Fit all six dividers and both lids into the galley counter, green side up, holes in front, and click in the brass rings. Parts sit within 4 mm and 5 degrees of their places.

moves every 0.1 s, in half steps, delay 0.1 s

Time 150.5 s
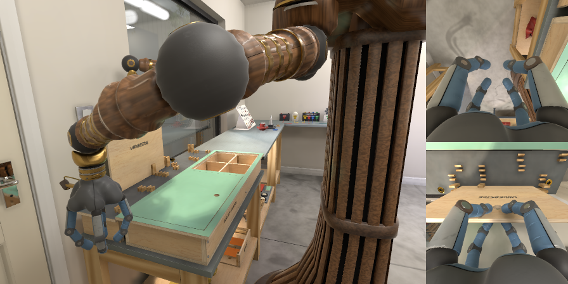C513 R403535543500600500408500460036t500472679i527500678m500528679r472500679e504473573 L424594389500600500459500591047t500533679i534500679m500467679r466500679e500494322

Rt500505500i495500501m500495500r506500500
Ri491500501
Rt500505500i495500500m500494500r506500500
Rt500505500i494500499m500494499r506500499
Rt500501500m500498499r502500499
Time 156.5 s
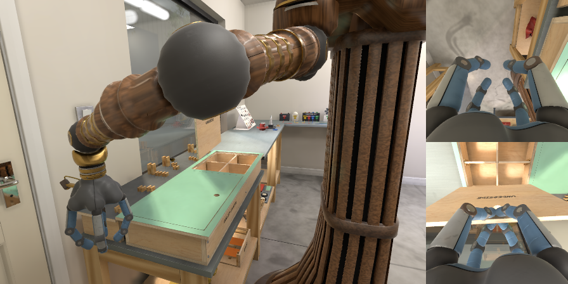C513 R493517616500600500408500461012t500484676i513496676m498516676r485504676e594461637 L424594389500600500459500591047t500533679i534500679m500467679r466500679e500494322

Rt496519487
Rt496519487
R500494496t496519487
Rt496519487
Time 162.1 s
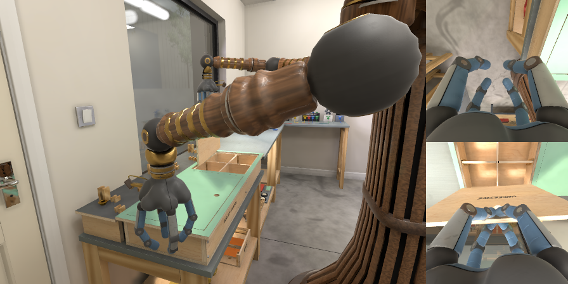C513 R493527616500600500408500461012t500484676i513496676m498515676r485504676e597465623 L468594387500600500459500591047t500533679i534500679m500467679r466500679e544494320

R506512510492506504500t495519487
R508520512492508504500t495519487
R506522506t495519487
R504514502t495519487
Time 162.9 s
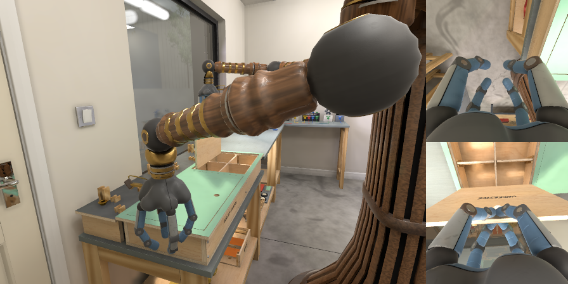C513 R494534618498600496407497464012t500484676i513496676m498515676r485504676e600471624 L468594387500600500459500591047t500533679i534500679m500467679r466500679e544494320

R498498490t495519487
R492496496t495519487
R482494504502500500500t495519487e470496484
R478492508t495519487e462492480
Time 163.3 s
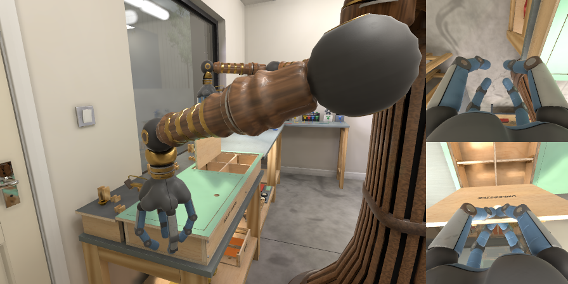C513 R491535618499600498407499464012t500484676i513496676m498516676r485504676e596471622 L468594387500600500459500591047t500533679i534500679m500467679r466500679e544494320

R478492508t495519487e466496482
R482492506t495519487e472502484
R488492506t495519487e476502486
R496498504t495518487e478502488
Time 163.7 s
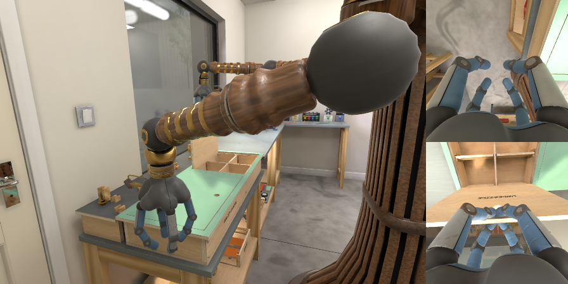C513 R486535619500600498407499465012t500484676i513496676m498515676r485504676e592470620 L468594387500600500459500591047t500533679i534500679m500467679r466500679e544493320

R500496502t495519487e486498492
R504498500t495519487e494506496
Rt495519487e494506496
Rt495519487
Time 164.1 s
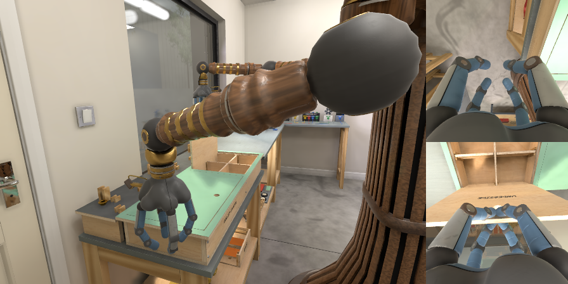C513 R486536620499600498407499465012t500484676i513496676m498515676r485504676e591471620 L468594386500600500459500591047t500533679i534500679m500467679r466500679e544493320

Rt495519487
Rt495519487
Rt495519487
Rt495519487
Rt495519487
Rt495519487
R512494496502500504500t495516490i477520483m517478484r524481483
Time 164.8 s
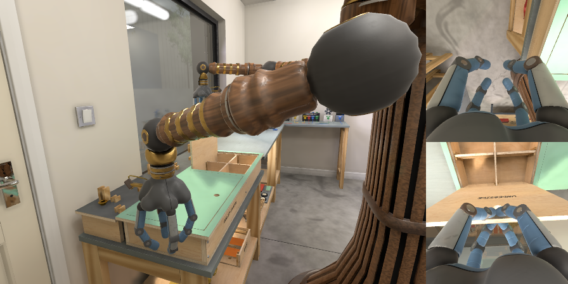C513 R486536620499600498406499465012t500484676i513496676m498515676r485504676e592471620 L468594387500600500459500591047t500533679i534500679m500467679r466500679e544493320

R528494488504500510500t496514491i480518485m516480486r521482485e534500520
R548494482506500516500t496512492i481518487m515482488r519483487e564500534
R564498476508500522500t496512493i483517488m515483489r518484488e592506543
R574504473510500526500t497511494i484517489m514485490r517484489e606514543
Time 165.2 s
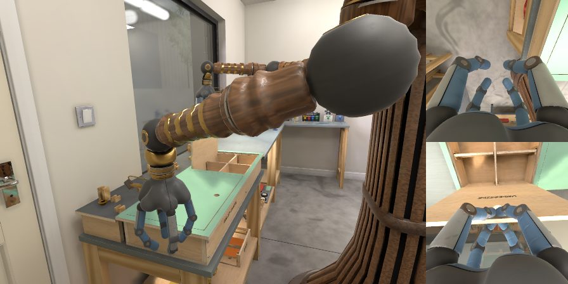C513 R492536617491600502407492465013t500483676i513496676m498515676r485504676e607471627 L468594387500600500459500591047t500533679i534500679m500467679r466500679e544494320

R580510469510498528500t497511494i485516490m514485491e610522537
R582518469510498528500t497510494m514486491r516485490e614530531
R588528465508500524500t497510494e610538523 Le492498506
R590536465506500520500t497510494r515485490e606538515
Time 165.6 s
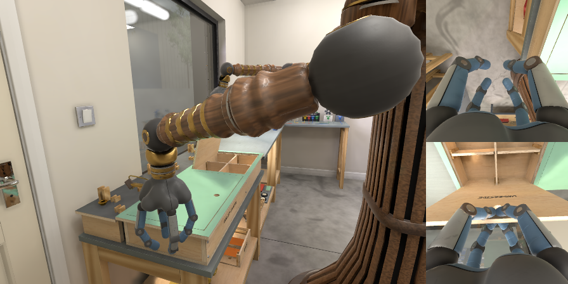C513 R509539610470595510410476463013t500483676i513496676m498516676r485504676e633477635 L468594386500600500459500591047t500533679i534500679m500467679r466500679e544493320

R590546463504500514500t497510494m513486491e592544507
R586556467504500512500t497510494m513487492e588548501
R580564469504498510500t497511494i485516490
R576574473502498508500t497511493r514485491
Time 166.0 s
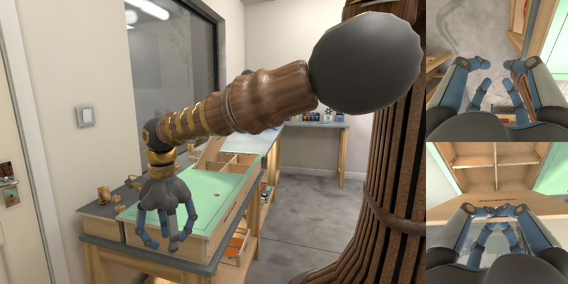C513 R525547604459590514414467462014t500482677i514495676m498515675r485504676e650484636 L468594386500600500459500591047t500533679i534500679m500467679r466500679e544493320

R566580476502500508500t497512493m513488493
R560584478504500508500t497512492e560566478
R554586480504500506500t497513492m513489493e556562476
R546588484502500504500t498510494i486510492m504491495r512494494
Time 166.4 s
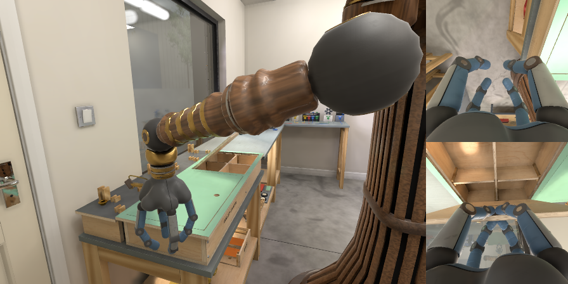C513 R542565597449584518418459460016t500480678i515493677m498516675r484504676e672503631 L468594387500600500459500591047t500533679i534500679m500467679r466500679e543494320

R538588490502498502500t499505498i495504497m504497499r504496498
R530586492502498502500t500501499i500502500m500501501r499499500
R522582494502498502500t500501499i501502500m501502501r498498500
R518576496504498502500t500504498m501500500r500498500
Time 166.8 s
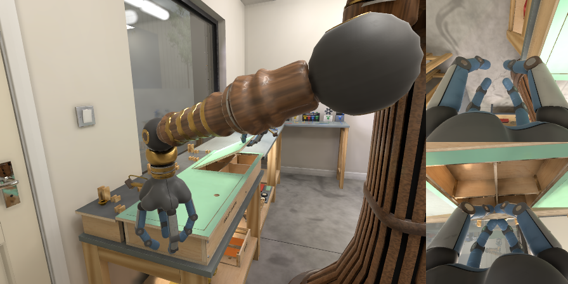C513 R550582594443580519421454460022t500475680i517489678m496516675r483506676e685517622 L468594387500600500459500591047t500533679i534500679m500467679r466500679e543494320

R512568498504500502500t500504498i499504499m502501500r500498500
R510560500502500502500t500503497i501504498m503502500r498497500
R508548504502498500500i501505498m503504500r497497500
R506538506502498498500t500505496m504504501r498496501
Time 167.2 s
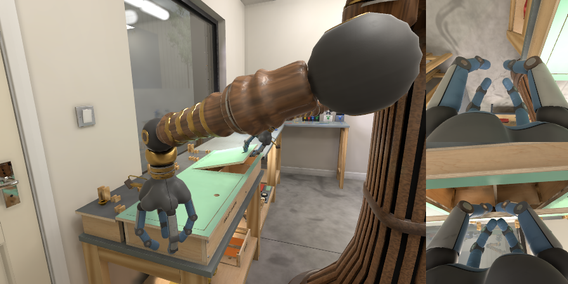C513 R552594592439577521423451459028t500471680i520490678m495518675r481507675e691526615 L468594386500600500459500591047t500533679i534500679m500467679r466500679e543494320

R504528506502500498500t500507496i499505499m505504501r498495501
R504520506502500496500t500504496i504506499m505508502r493494502
R506512504498498488500i507508499m507512504r490493503
R506508504494498480500t500503497i508508500m508515506r487492505
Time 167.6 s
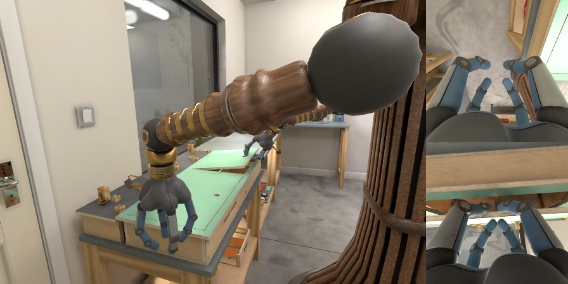C513 R553599592439576521424450458032t500470679i525493678m496522674r479507675e691528615 L468594386500600500459500591047t500533679i534500679m500467679r466500679e543494320

R506504504494500478500t500501497i508509500m507515505r484491506
R506502506494500478500t500500497i508510500m505514503r482490506
R506500508494500480500t500500497i505509499m503511501r481489505
R504500506494500480500t500500498i503508499m499503500r482488504e450462536
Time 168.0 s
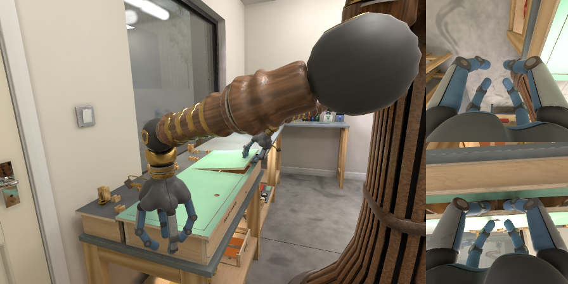C513 R554600592449584517418459460055t500465678i539500679m504540680r466504678e683522621 L468594386500600500459500591047t500533679i534500679m500467679r466500679e543493320

R502502504492500480500t500499499i501503498m496497498r495493501
R500502504492500478500t500504499i489498496m496486495r515500495
R500504506490500476500t500511497i478497493m497478492r526504491
R500504504490500472500t500506499i484499496m499488496r516503495
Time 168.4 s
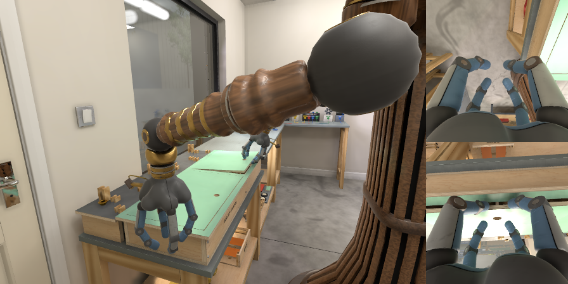C513 R555601592462591513413469462049t500466677i539501678m501534677r464498678e673515627 L468594387500600500459500591047t500533679i534500679m500467679r466500679e543493320

R502508502488500468500t500494503i504500503m500507503r493501503
R502506502486500466500t500495504i507500505m500508505r491501505
R500486502488498470500t500497501i504500502m500504502r496500502
R498466502492494474500t500506498i492500497m500492497r509500497
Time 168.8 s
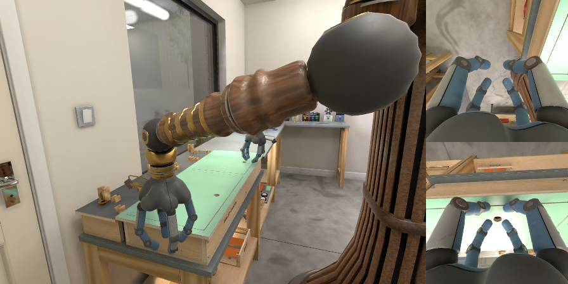C513 R555602592484599504408486464049t500465679i534500679m500533678r467500678e658508631 L468594387500600500459500591047t500533679i534500679m500467679r466500679e543493320

R500458502496494478500t500503499i497500499m500498499r502500499
R500460502496494480500t500507498i491500497m500492497r508500497
R500476500t500498502i504500503m500505503r494500503
Ri504500502r494500502
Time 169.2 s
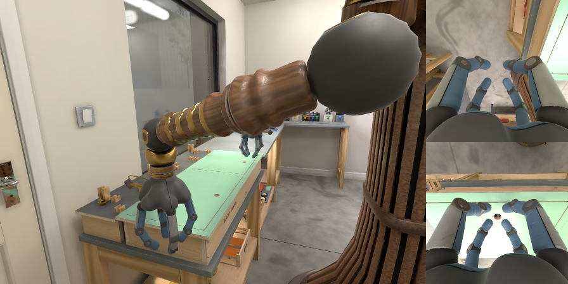C513 R555595592498600500408498460039t500470677i529500677m500528676r472500676e650501633 L468594387500600500459500591047t500533679i534500679m500467679r466500679e544493320

hold
Rr497500501
hold
hold
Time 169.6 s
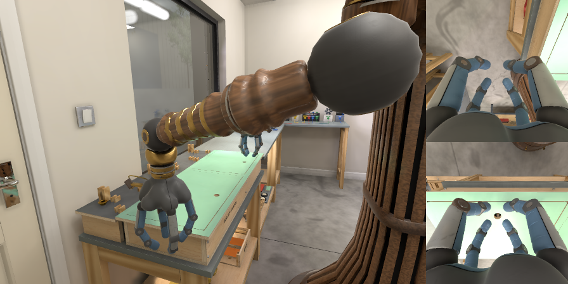C513 R555594592499600500408499460046t500467679i533500679m500533679r467500679e649501633 L468594387500600500459500591047t500533679i534500679m500467679r466500679e544493320

hold
hold
R500500500
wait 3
B502499500
B509495500
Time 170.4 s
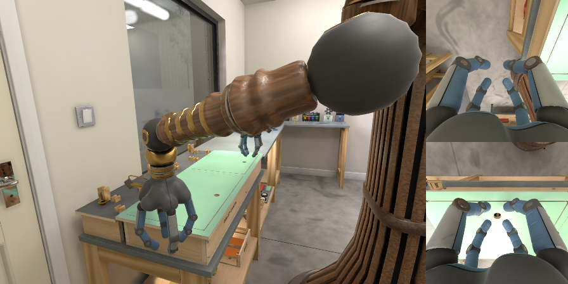C513 R555594592499600500408499460046t500467679i533500679m500533679r467500679e649501634 L468594387500600500459500591047t500533679i534500679m500467679r466500679e543493320

B519489500
B529484500
R498506508498500498500 B537480500
B543478500
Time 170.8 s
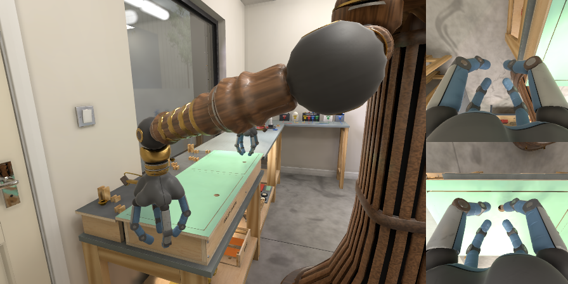C513 R546594602500600500408500460046t500467679i533500679m500533679r467500679e640501643 L460594397500600500459500591047t500533679i534500679m500467679r466500679e534494331

B545476500
B545476500
B542477500
B537480500
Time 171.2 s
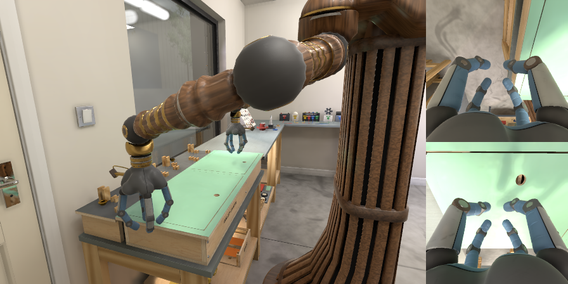C513 R531594619500600500408500460046t500467679i533500679m500533679r467500679e625501660 L445594414500600500459500591047t500533679i534500679m500467679r466500679e520493347

B531484500
B523489500
B512493499
hold
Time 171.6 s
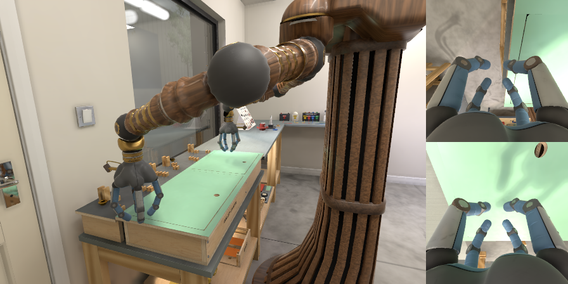C513 R524595628500600499408500460046t500467679i533500679m500533679r467500679e618501669 L437594423500600500460500591047t500533679i534500679m500467679r466500679e513493356

hold
hold
hold
hold
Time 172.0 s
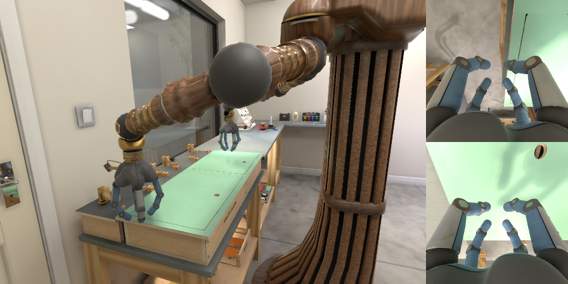C513 R525594627500600500408500460046t500467679i533500679m500533679r467500679e618501669 L438594422500600500459500591047t500533679i534500679m500467679r466500679e513493356

hold
hold
hold
hold
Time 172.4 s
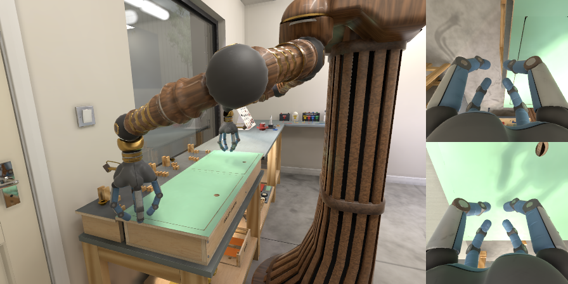C513 R524594628500600500408500460046t500467679i533500679m500533679r467500679e618501669 L437594423500600500460500591047t500533679i534500679m500467679r466500679e513493356

hold
Lt500503501i504500501m500497501r496500502
Lt500520505i523500506m500480505r476500507
Lt500542507i571500502m500457506r433500504
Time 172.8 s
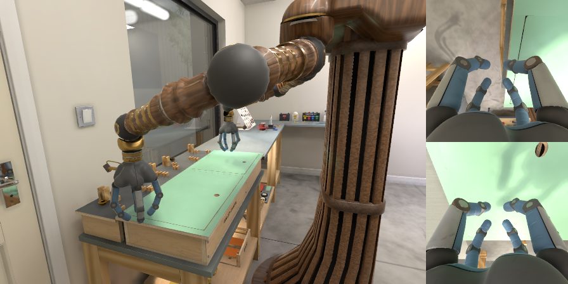C513 R524594628500600500408500460046t500467679i533500679m500533679r467500679e618501669 L437594422500600500460500591057t500539681i539500681m500462680r460500681e513493356

Lt500557502i596500485m500444503r408500487
Lt500548498i579500479m500446497r422500479
Lt500534493i548500476m500461493r455500479
Lt500519495i520500486r482500489
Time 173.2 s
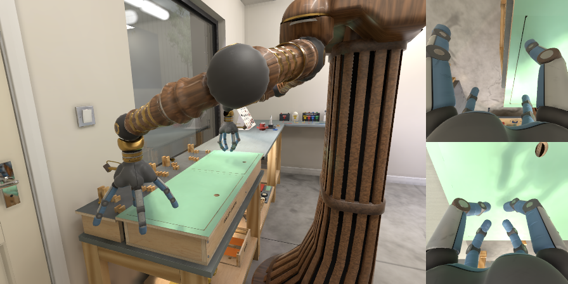C513 R524594628500600500408500460046t500467679i533500679m500533679r467500679e618501669 L437594422500600500460500591181t500600682i636500666m500399682r368500669e513493356

Li510500491r486500489
Lt500506499i505500496
Lt500503499i505500496
Lt500500499i503500497
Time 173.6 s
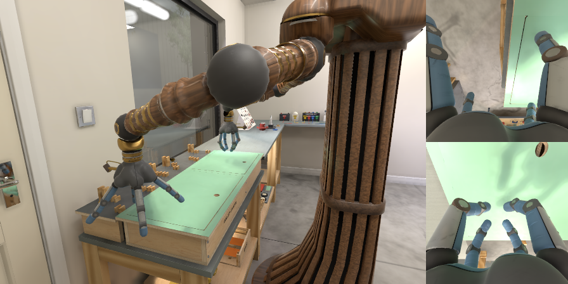C513 R524594628500600500408500460046t500467679i533500679m500533679r467500679e618501669 L437594422500600500460500591195t500611679i642500661m500391679r355500659e513493356

R482498498t500499500i501500500m500501500 L496498506500508500500t500492500i504500496m500505500
R440498496 L482498520500522500500t500487500m500511500
R404498495 L470498532500536500500t500488500m500512500
R388500495e388506485 L460498538500546500500t500491500m500511500e452494538
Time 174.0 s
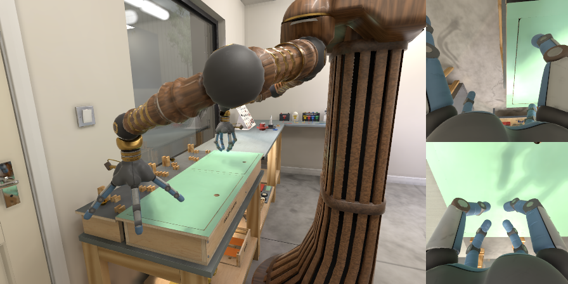C513 R516594627500600499408500460047t500466679i534500679m500533679r467500679e612502668 L435594425500600500470500595182t500601679i645500658m500399679r355500658e510494358

R386498493e388502479 L458498542500550500500t500494500m500512500e450492540
R386496493e390502473 L460496542500550502500t500495500m500512500e452496542
R388496491e392502467 L460494542500550502500t500495500m500512500e454500544
R388494493e394502461 L460494542500550502500t500493500m500512500e454500546
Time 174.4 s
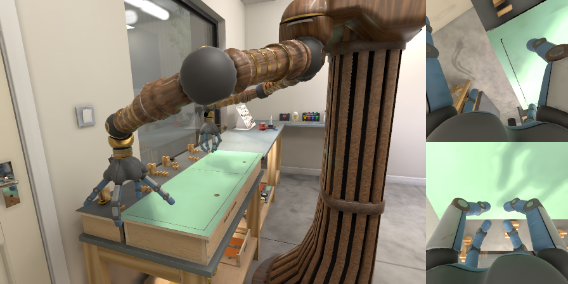C513 R487594625501600499408501460048t500466679i534500679m500534679r467500679e583503662 L424594435500600500513500599157t500591679i646500657m500415679r355500658e498492368

R386496493e394502455 L460496544500550500500t500492500m500512500e454500550
R384498493e394502449 L458498544500550500500t500492500m500512500e458502554
R384498493e396500441 L458496544500550502500t500492500m500512500e458502552
R386496495e396498433 L460496544502550502500t500492500m500512500e460504552
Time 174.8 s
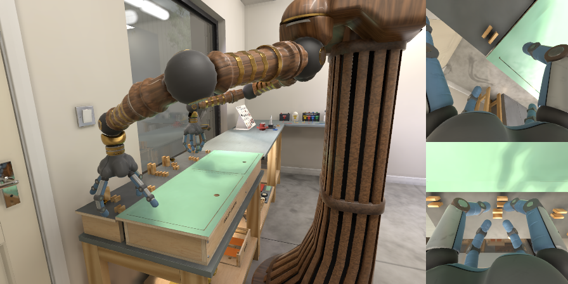C513 R461594624501600499408501460048t500466679i534500679m500534679r467500679e560502651 L414593445500600500549500587133t500581679i646500657m500429679r355500658e489492378

R388494495e397498425 L460496542502550502500t500492500m500512500e464504554
R392496495e399498415 L460496540500548502500t500491500m500512500
R402500495e409500411 L462496542500548502500t500492500m500512500
R422510497e423504415 L462496544500550500500t500489500m500512500
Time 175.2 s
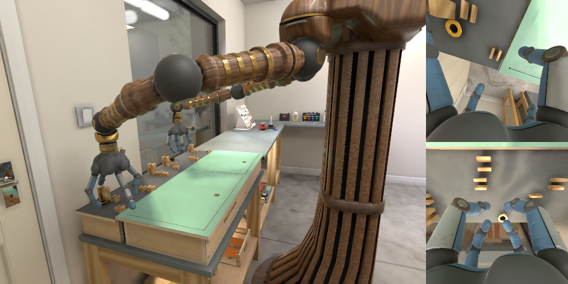C513 R437593622501600499408501460048t500466679i534500679m500534679r467500679e539502634 L404593454500600501578499562108t500571679i646500657m500443679r355500658e481492388

R450514500 L460496544500550502500t500488500m500512500
R480508502 L460496544500550502500t500488500m500512500
L462496544500550502500t500488500m500512500
L462496544500550502500t500487500m500513500e469508574
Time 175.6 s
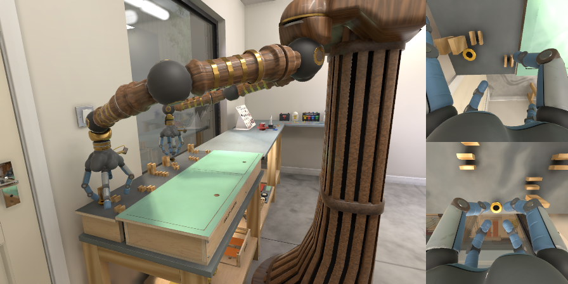C513 R430595622500600499408500460048t500466679i534500679m500534679r467500679e533502626 L395593463501600501596499528079t500556679i646500657m500457679r355500658e475494401

R504498500 L460496544500550502500t500487500m500506500e471508578
L458496542500550502500t500487500m500505500e473506580
L462502540500546502500t500487500
L470508532498536502500t500493498i498500502m500512496r501500501
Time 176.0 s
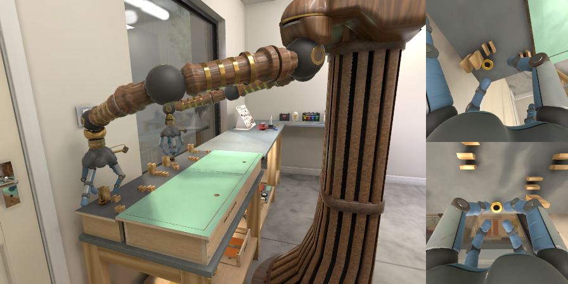C513 R430596621500600500408500460048t500466679i534500679m500534679r467500679e533502626 L385593472501600501600499491055t500539679i646500657m500465679r355500658e470494416

L484512522498524502500t500498500i500500501m500501500r499500500
L496508510500512502500t500497499m500503499
Lt500485494i496500503m500516492r504500503
Lt500497500i499500500m500497501r501500500
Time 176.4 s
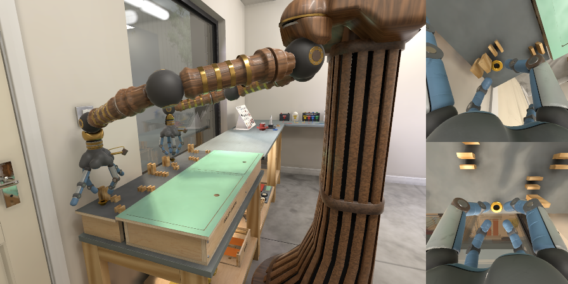C513 R430595621500600500408500460048t500466679i534500679m500534679r467500679e533502627 L382595475501600500598499479040t500532677i644500659m500472677r355500659e469496421

Li503500497r498500498
Li505500496r495500496
Li508500493
Li504500496r496500496
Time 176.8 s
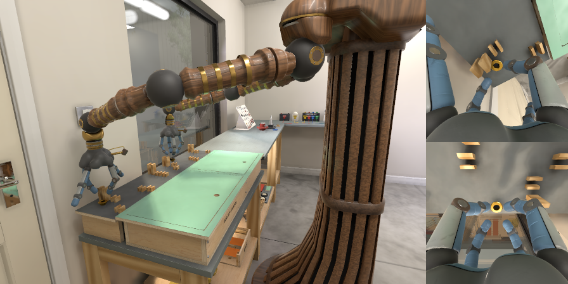C513 R430595622500600500408500460048t500466679i534500679m500534679r467500679e533502627 L382595474500600500598500480047t500533679i645500659m500467679r356500659e469496421

Lr498500498
hold
hold
R504496502
hold
